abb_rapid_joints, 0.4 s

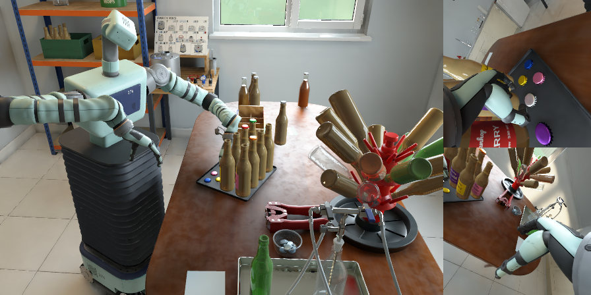R joints 113 97 -92 129 -113 63 -154, 469 -243 278, 0 0 -100, 94 34 1, 81, tips 13 -10 103, 18 89 104, 3 90 105. L joints 39 52 -31 102 97 -75 -22, 501 187 38, 13 3 -99, -22 97 0, 23, tips 13 -15 91, 13 -64 91, 6 -37 62. Torso joints 195. Base. Camera 1241 -951 899, -49 72 -49, 83 56 0
T_ROB_R: MoveAbsJ [113.1,96.6,-91.6,129.0,-112.5,62.7,-154.0], vmax, fine, tool0;
T_ROB_R: g_MoveTo 80.6;
T_ROB_R: Set_thumb [12.6,-10.3,103.3];
T_ROB_R: Set_index [17.8,89.0,104.3];
T_ROB_R: Set_middle [3.4,89.6,105.3];
T_ROB_L: MoveAbsJ [39.1,51.7,-31.5,101.9,97.2,-74.6,-21.7], vmax, fine, tool0;
T_ROB_L: g_MoveTo 22.7;
T_ROB_L: Set_thumb [13.0,-15.0,90.9];
T_ROB_L: Set_index [13.4,-63.9,91.4];
T_ROB_L: Set_middle [5.6,-36.7,62.1];
Set_torso [195.3];
Set_base [0.0,0.0,0.0];

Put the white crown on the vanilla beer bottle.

T_ROB_L: MoveAbsJ [36.8,48.7,-32.0,98.4,94.1,-72.1,-26.2], vmax, fine, tool0;
T_ROB_L: g_MoveTo 22.5;
T_ROB_L: Set_thumb [13.0,-15.1,90.9];
T_ROB_L: Set_index [13.4,-64.3,91.4];
T_ROB_L: Set_middle [5.6,-36.7,62.2];
